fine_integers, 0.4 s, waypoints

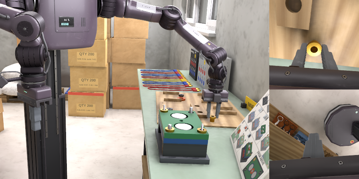R 370 -299 167, 0 0 -100, -100 0 0, 0. L 504 518 40, 0 0 -100, 73 68 0, 29. Base. Camera 1102 -676 491, -66 71 -26, 73 69 3
36971,-29921,16712,-22246,22141,-20,0,50385,51757,4008,-12488,-28817,-14,2918,0,0,0

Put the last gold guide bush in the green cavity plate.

36916,-29963,16718,-22240,22136,-12,42,50444,51716,5830,-12529,-28807,-42,2154,9,62,-3
